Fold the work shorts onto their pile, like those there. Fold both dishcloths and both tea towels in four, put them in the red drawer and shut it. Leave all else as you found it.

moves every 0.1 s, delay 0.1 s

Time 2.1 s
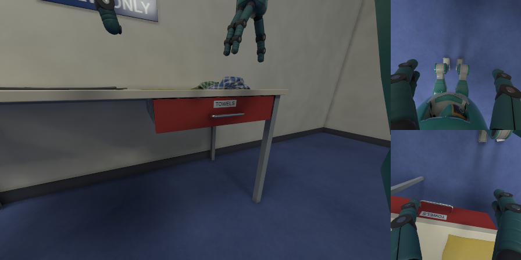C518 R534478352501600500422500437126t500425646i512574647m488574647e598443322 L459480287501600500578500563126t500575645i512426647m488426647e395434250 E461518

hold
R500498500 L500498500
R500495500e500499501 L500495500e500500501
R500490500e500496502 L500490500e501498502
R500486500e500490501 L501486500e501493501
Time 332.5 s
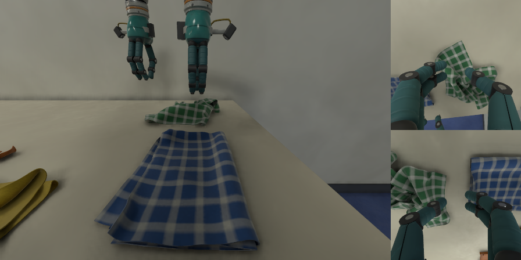C526 R500512342500600500500500400032t500475646i512524647m488524647e564451302 L459506369500600500523500597031t500525646i512476647m488477647e428452301 E500526

hold
R501500502 L499500500500504500500
R501501505501501500500 L498501501500508500500
R501501507501502500500 L498502501500512500500
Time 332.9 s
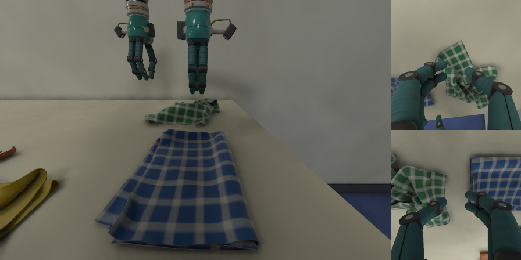C526 R501512342500600500500500400032t500475646i512524647m488524647e564451302 L458506369500600500527500596031t500525646i512476647m488477647e427452301 E500526

R501502508501502500500 L498503501500515499500
R502503509501502500500 L497505501501517499500
R502504509502503500500 L497507501501517499500
R502505508 L497508501500517500500
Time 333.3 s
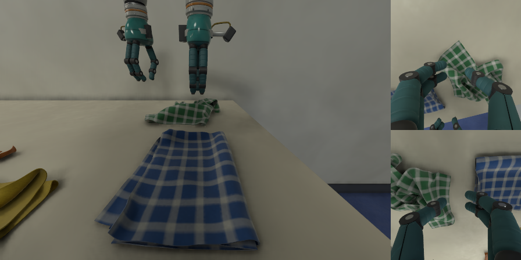C526 R501513346500600501497501400032t500475646i512524647m488524647e563452303 L457508370501600501546499589031t500525646i512476647m488477647e426453301 E500526

R502506507501502500500 L498509501500517500500
R501507506501503500500 L499511501501517499500
R501508506502503500500 L498512501501517499500
R501509505502502499500 L498513500500517500500
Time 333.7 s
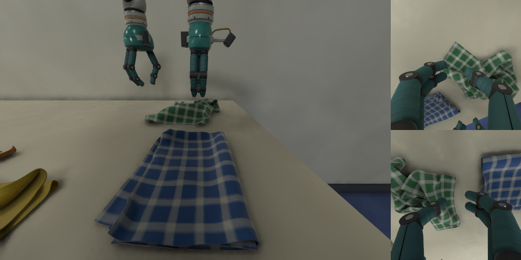C526 R502516349500600503493503400032t500475646i512524647m488524647e562453303 L457512370502600501567498574031t500525646i512476647m488477647e425455301 E500526

R501509504501502499500 L499514500500517500500
R500510503501503500500 L499515501501516499500
R500511503 L498515501501516499500
R500512502502502500500 L498517500500517500500
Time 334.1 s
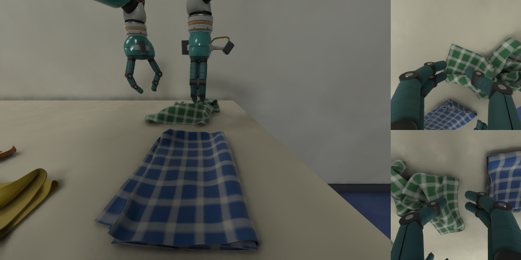C526 R502520351501600506489506401032t500475646i512524647m488524647e561455303 L456518370503600501584497554031t500525646i512476647m488477647e424458301 E500526

R501513501502503500500 L500518500500516500500
R501518501 L500521500500511500500
R500523501 L500525500501507499500
R500529500 L500530500
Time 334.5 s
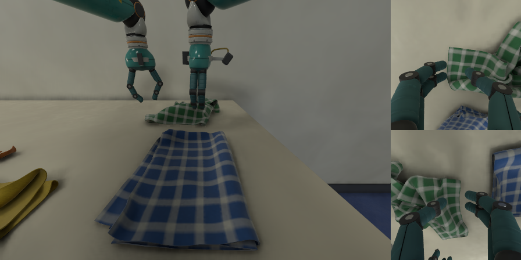C526 R503528352501600508486508401032t500475646i512524647m488524647e561460303 L456527371503600501594496533031t500525646i512476647m488477647e423464302 E500526

R500531500 L500531500
R500524500 L500524500
R500515500 L500515500
R500507500 L500507500
